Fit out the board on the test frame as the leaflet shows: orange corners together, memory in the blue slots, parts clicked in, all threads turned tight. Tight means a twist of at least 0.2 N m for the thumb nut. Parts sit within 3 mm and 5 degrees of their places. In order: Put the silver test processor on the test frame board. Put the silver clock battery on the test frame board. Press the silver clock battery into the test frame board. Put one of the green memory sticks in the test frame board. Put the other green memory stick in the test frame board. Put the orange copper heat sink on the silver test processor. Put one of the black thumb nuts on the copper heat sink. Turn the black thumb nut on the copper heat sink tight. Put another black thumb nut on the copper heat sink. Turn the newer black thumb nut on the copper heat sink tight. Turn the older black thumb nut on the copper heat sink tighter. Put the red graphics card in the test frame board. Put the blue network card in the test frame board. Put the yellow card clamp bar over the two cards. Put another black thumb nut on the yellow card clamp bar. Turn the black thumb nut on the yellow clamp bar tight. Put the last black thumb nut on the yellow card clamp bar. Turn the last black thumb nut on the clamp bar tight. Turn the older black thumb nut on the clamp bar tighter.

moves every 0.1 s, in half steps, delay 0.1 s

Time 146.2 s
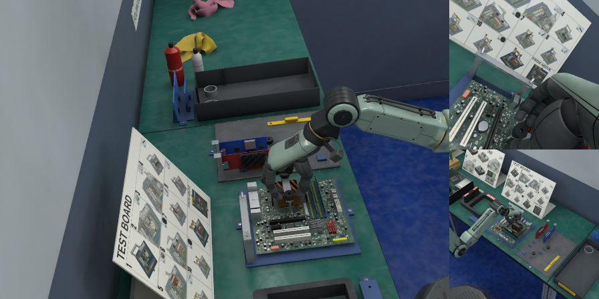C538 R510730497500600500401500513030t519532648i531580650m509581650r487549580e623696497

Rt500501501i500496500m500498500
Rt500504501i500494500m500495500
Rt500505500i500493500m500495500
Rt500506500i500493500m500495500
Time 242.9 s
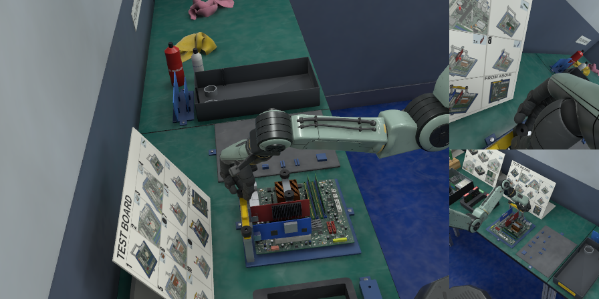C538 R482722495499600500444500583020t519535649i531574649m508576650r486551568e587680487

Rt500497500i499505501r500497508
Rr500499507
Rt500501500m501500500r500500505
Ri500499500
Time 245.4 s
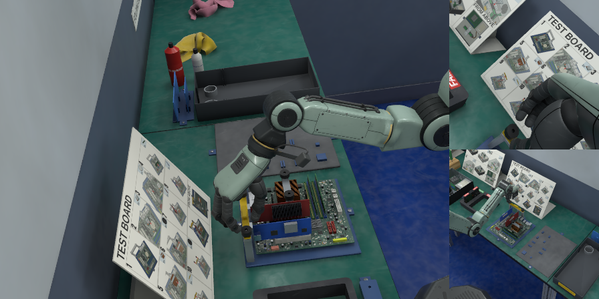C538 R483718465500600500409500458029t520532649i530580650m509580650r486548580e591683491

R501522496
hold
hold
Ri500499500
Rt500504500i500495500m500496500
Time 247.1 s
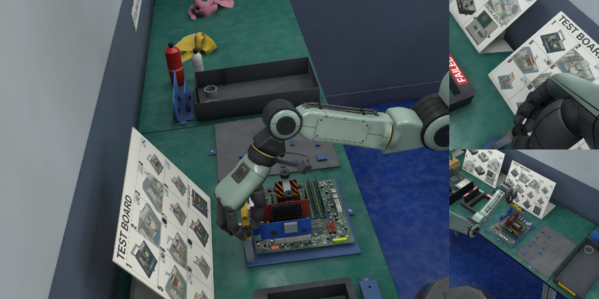C538 R483722463500600500411500454014t519537648i531570650m509570649r486548576e592684491

R500500500501548499500t503521494i498486495m499490496r500500497
R501500501501562499500t504521494r500501497
R501500501500564500500t506525492i496486495m499487495r500501497
R501500501500566500500t508528490i496485494m499485493r500501497
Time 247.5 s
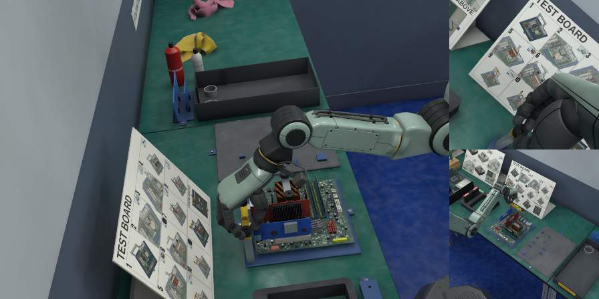C538 R483722463501600500401500487014t516537648i532568650m508571650r486549572e594685488

R500500503501566501500t509529490i496485494m499484493r500501497
R500500503503568500500t510529489i496484494m498483492r500501497
R500500503501570499500t511529489r500501498
R500500503501570499500r500502499
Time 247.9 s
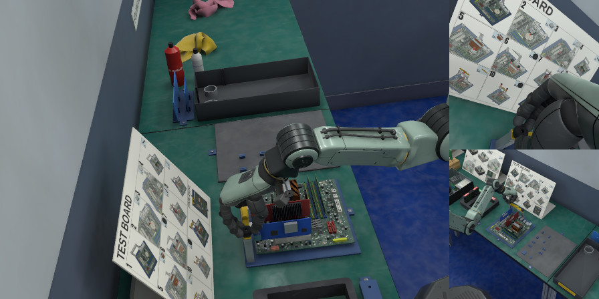C538 R483722463500600499407500538012t514538648i531567650m508571650r486550568e594684482

R500498503501574499500
R500500503501576499500t512529489
R501500501501574499500
R503498503500570500500t513530489
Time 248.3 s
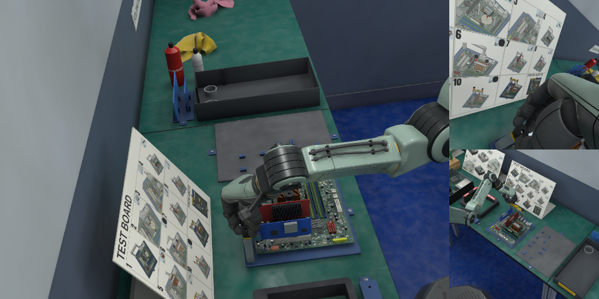C538 R483723463500600499441500581011t514538648i531567650m507570650r486552568e586677474

R503498503500568500500
R503498503501556499500
R501498501500544497500
R503498500499538499500t514530489
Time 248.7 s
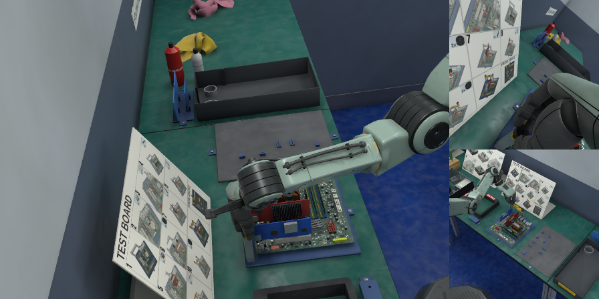C538 R483723464499600500483499599011t515538648i531567650m507570650r486552568e574665467

R503498500499538499500
R503500500499538499500
R503498500499526499500t514530489i496484493
hold
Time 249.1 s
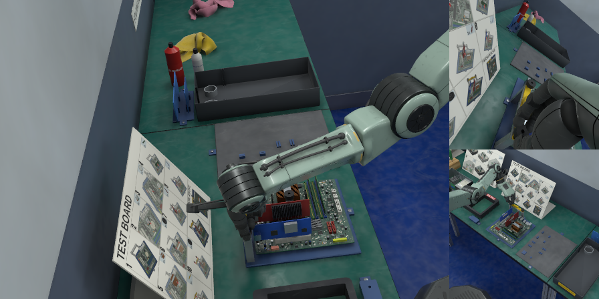C538 R483722464499600501510500599012t516538648i531567650m507570650r486552568e565652464

hold
R501498501500500500500
hold
hold
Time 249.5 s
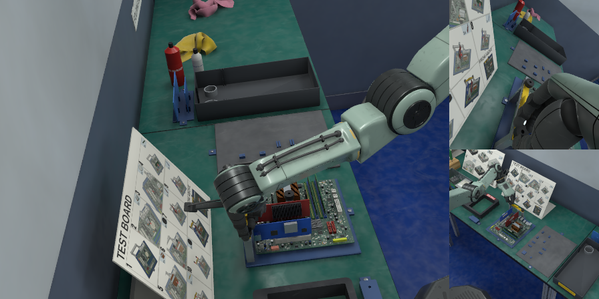C538 R483722464499600501512499599012t517537648i530567650m507570650r486552568e563649464

hold
R503498500
Rt506516496i499492497m500492497
Rt499500500i500499500m500499500
Rt500499500i500501500m500501500
hold
Rt501500499i499501499m500501499
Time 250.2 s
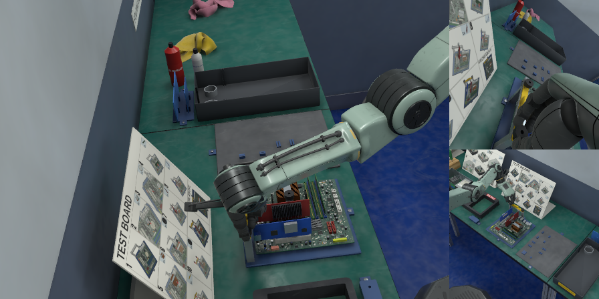C538 R483722464499600501512499599016t517534649i531568650m507571650r486552568e563649464

Ri499501500m500501500
Rt501497500i499505500m500505500r500500501
Rt502494500i500512499m501508500r500498505
Ri500514499r500499506
Rt501498500i501509499r500499506
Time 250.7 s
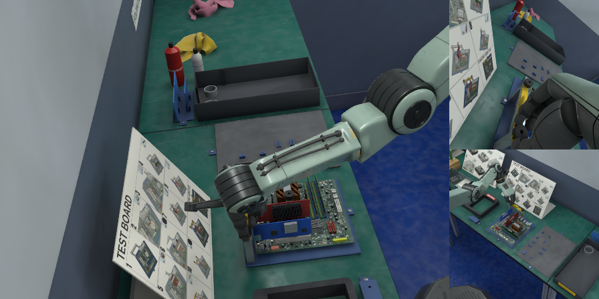C538 R483722464499600501512499599024t518532648i530574650m507576650r486552569e563649464

Rt501502500i501501500m501502500r500499506
Rt500503501i501497501r500498505
Rr500498504
hold
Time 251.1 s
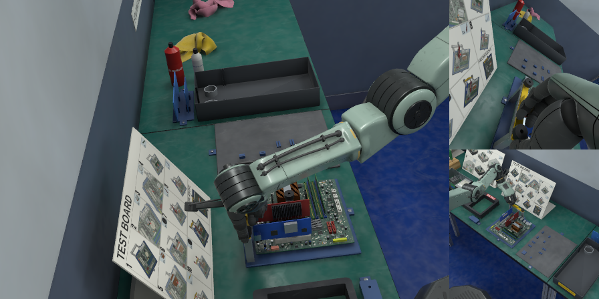C538 R483722464499600501512499599031t519530648i531581649m508580650r486550577e563649464

Rt500501500
Rr500500501
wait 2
R500500500499484499500
R500500500499466499500
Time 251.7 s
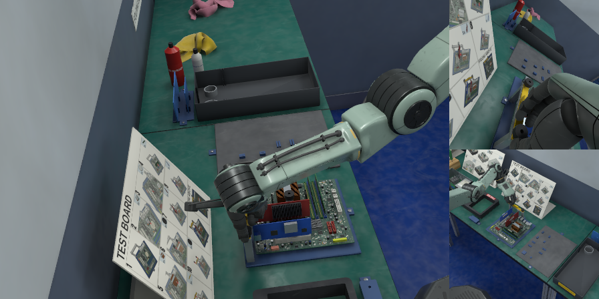C538 R483722464499600500510500599029t519532649i531580650m508580650r486548580e563649464

R503502500500460500500
R501502499500460500500
R501502499500458500500
R501502501500450500500
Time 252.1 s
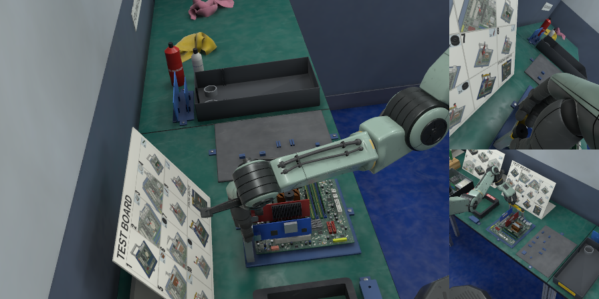C538 R483722463500600500480500598029t519532649i531580650m508580650r486548580e572662467

R501502501500438500500
R501500501499432501500
R501500501499432501500
R500500500499430501500
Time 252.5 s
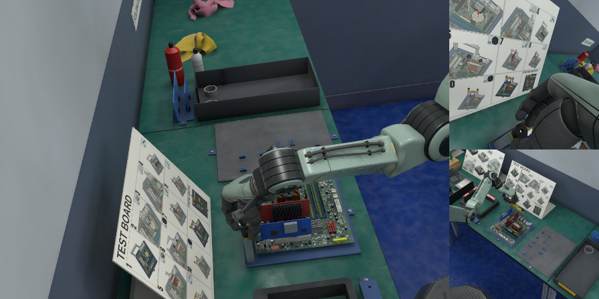C538 R484722464500600500437501578029t519532649i531580650m508580650r486548580e584675472

R499502499499428501500
R500502500499430501500
R501500501499432501500
R500500500499434501500
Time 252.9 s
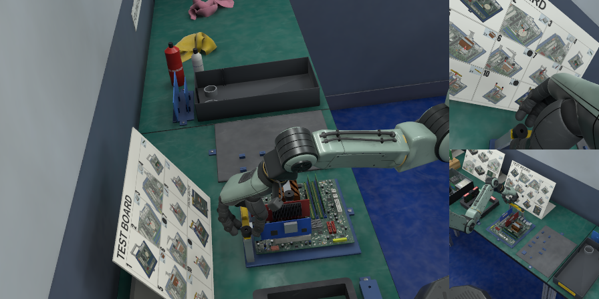C538 R484722463500600500406500535029t519532649i531580650m508580650r486548580e593683480

R500502500500434500500
R499502501499436499500
R499500501497436500500
R500500500497446500500
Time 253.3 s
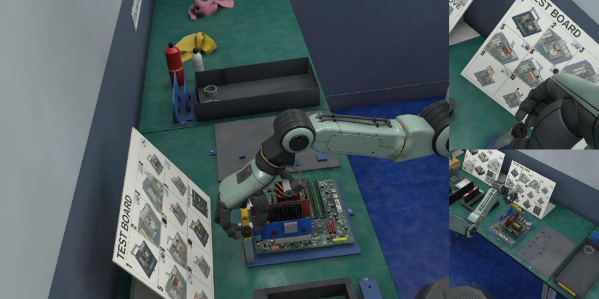C538 R483722464500600501401500485029t519532649i531580650m508580650r486548580e595685487

R500500500499472499500
R500500500499492499500
hold
hold
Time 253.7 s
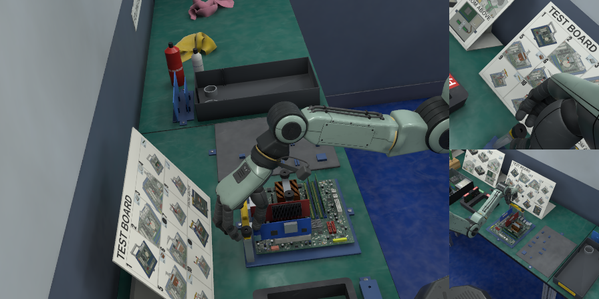C538 R483722464500600500406500466029t519532649i531580650m508580650r486548580e593684489

Rt500503500i500496500m500498500
Rt500506500i500494500m500496500
Ri500494500m500496500
Rt500505500i500494500m500495500
Rt500500499i500494499m500495500
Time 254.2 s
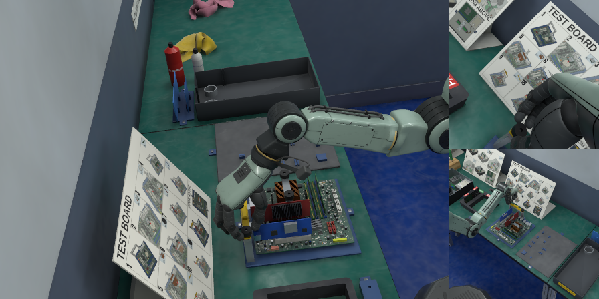C538 R484722464500600500406500467021t519535649i531575650m508577650r486548580e593684489

Ri499498499
Rm500495500
Ri499500500m500495500
Rt501509498i499495499m500497499r500500499
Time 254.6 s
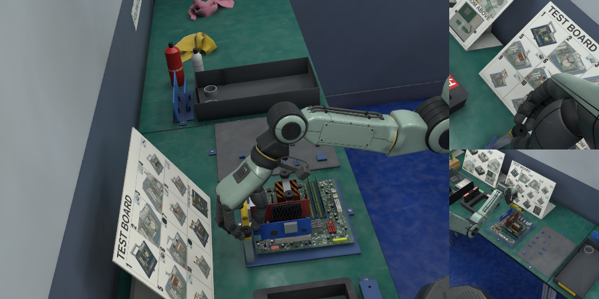C538 R483722464500600500406500467019t519534649i531573650m508572650r486548580e593684489

Rt502519495i499490497m499494496r500500496
R500500500500510500500t502523493i498489496m499491495
R500500500500536500500r500500496
R500500500500556500500i498489496r500500497
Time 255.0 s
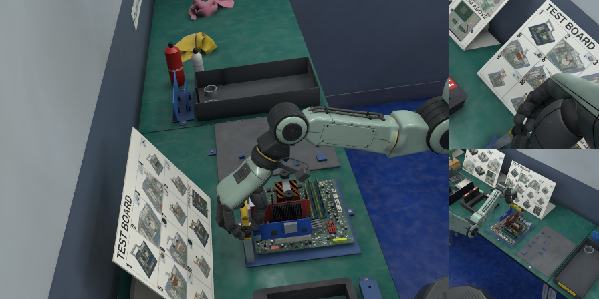C538 R483722464500600500404500473015t518537648i531571650m508571649r486549576e594685489

R500500500500564500500t504523493i498489496m500490496r500500497
R500498500501566501500t506525492i498488496m500489495r500501497
R499498501501566501500t508525492m499488495r500501497
R499498501500566500500t511528490i497488495m499486493r500501497
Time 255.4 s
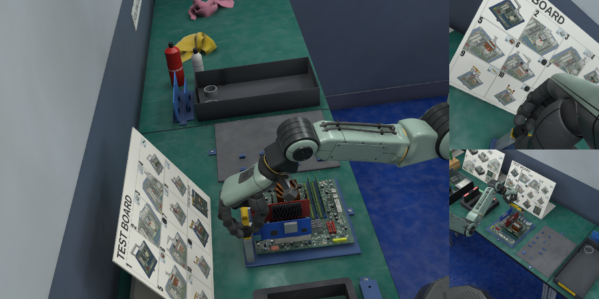C538 R484723463500600499402500521012t513539647i531569649m508572650r486549572e595685484

R500498503501570499500t514528490m499485493r500501497
R500498503503574500500t515528490i497489496r500501497
R500498503503572500500t516528490
R503498503500554500500r500501498
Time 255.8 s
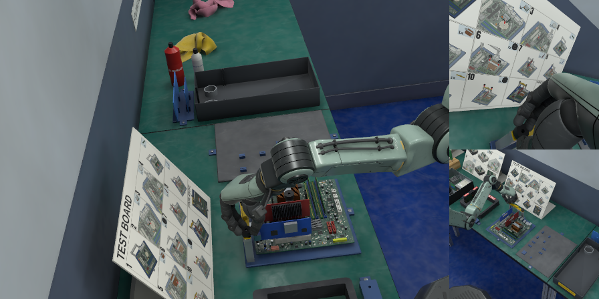C538 R483723463499600500426499568011t511539647i531568649m508572649r486550569e590680477

R503498503500536500500
R503498503501528499500t517529489m498484492
R503498503501524499500
R503498503500524500500t519529489i497489495m499483492
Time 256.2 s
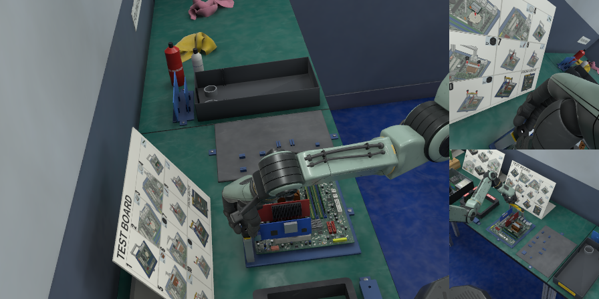C538 R483723463499600500447499585011t511539647i531568649m508572650r486551567e584675472

R502498504499526499500
R501498501500498500500
hold
Rt519529489i497488495
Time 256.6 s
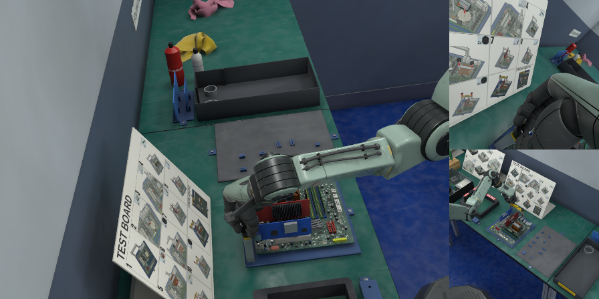C538 R483723463499600501452498588012t514539647i531568649m508572650r486551567e581672470

hold
hold
Rt514525491i497489496m498486493
Rt506511497i499495498m499494497
Rt499500500i500501500m501500500
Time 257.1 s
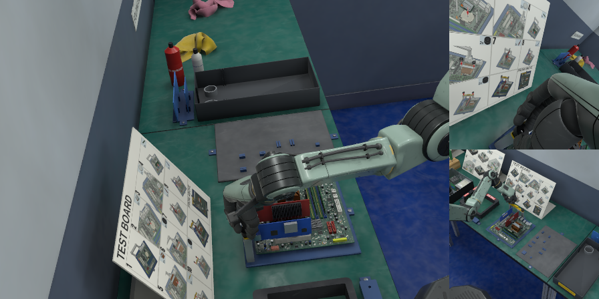C538 R483722463499600501451499587013t516539648i531569649m507572650r486551567e582673471

Rt500499500m501501500
Ri500501500
Rt501500500i500501500m500501500
Rt501499500i500502500m500502500
Rt502495500i500508500m500506500r500499502
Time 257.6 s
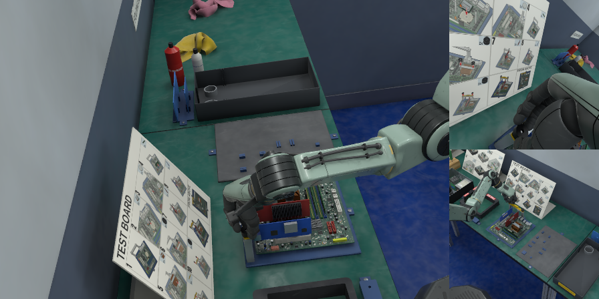C538 R483722463499600501452499588017t515536648i532571649m508574650r486551567e582673471

Rt504494500i500510500m500506500r500499506
Rt504496500i499509500r500497508
Rt502499501i499504501r500498508
Rt501501501i499500501r500499506
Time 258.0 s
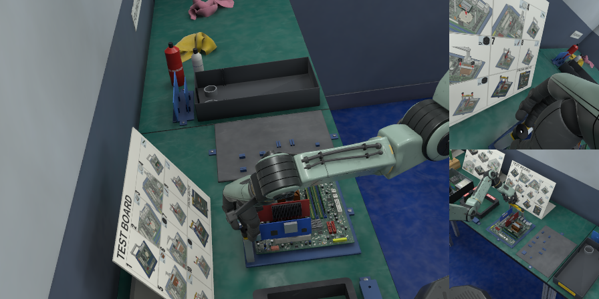C538 R483722463499600501452499588031t519531648i531581649m508580650r486549574e582673471

Rr500500504
Ri500499500
hold
Rr500500501
R501486501
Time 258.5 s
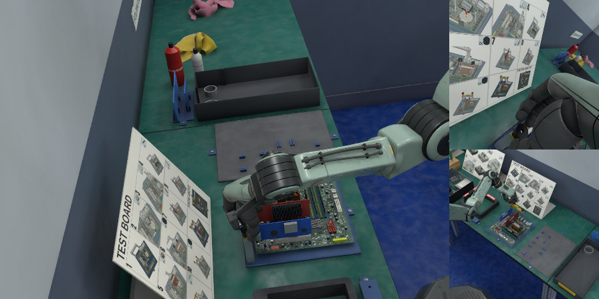C538 R483722463499600501452499588030t519532649i531580650m508581650r486548579e582673471

R503468503500496500500
R509450505500488500500
R517440511499480499500
R525438518499470499500
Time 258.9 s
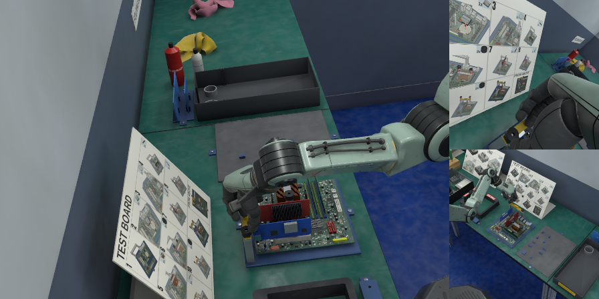C538 R485714464498600500447499585030t519532649i531580650m508581650r486548580e583674471

R530444523501462499500
R533456523501458499500
R533466523500458497500
R527478520500466497500
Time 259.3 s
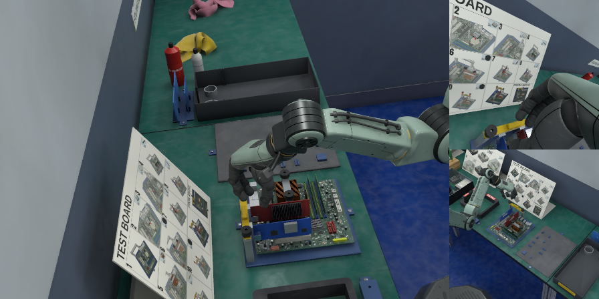C538 R491703469499600500425499566030t519532649i531580650m508581650r486548580e590681477

R522486515499474499500
R512492508499484499500
hold
hold
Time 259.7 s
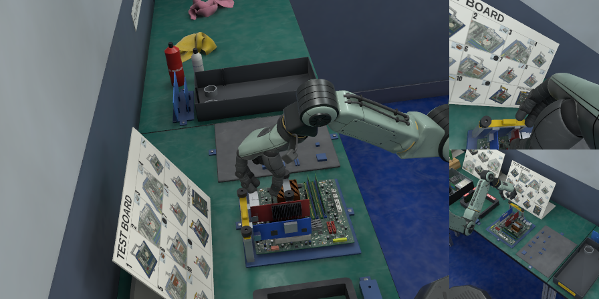C538 R495700471500600499414500552030t519532649i531580650m508581650r486548580e595685481

R500500500
hold
hold
hold
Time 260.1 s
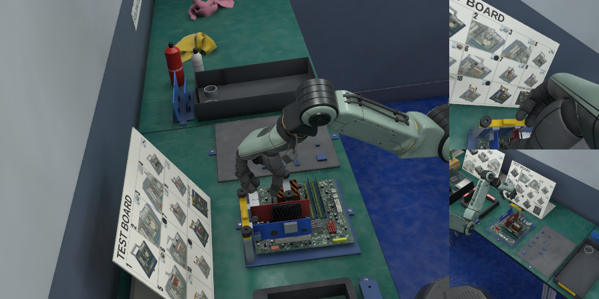C538 R495700471500600499415501552030t519532649i531580650m508581650r486548580e595685481

hold
hold
hold
hold
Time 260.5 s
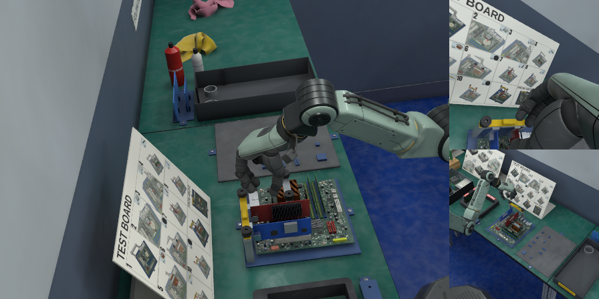C538 R495700471500600499415501552030t519532649i531580650m508581650r486548580e595684481

done
